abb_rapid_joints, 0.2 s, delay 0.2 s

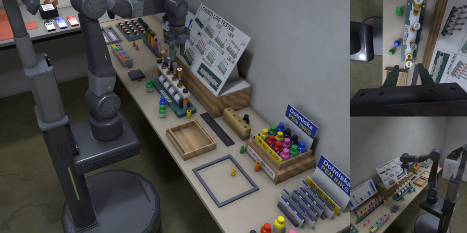R joints -14 9 89 0 82 -89, 434 26 296, 0 0 -100, 97 23 0, 46. Torso joints 404. Base. Camera -170 -1174 1088, 33 68 -65, 89 -45 -1
MoveAbsJ [-14.0,9.0,88.6,0.0,82.1,-89.3], vmax, fine, tool0;
g_MoveTo 46.3;
Set_torso [404.3];
Set_base [0.0,0.0,0.0];

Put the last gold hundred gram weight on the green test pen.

MoveAbsJ [-16.9,8.2,86.2,-0.1,85.6,-41.2], vmax, fine, tool0;
Set_base [0.0,0.1,0.0];
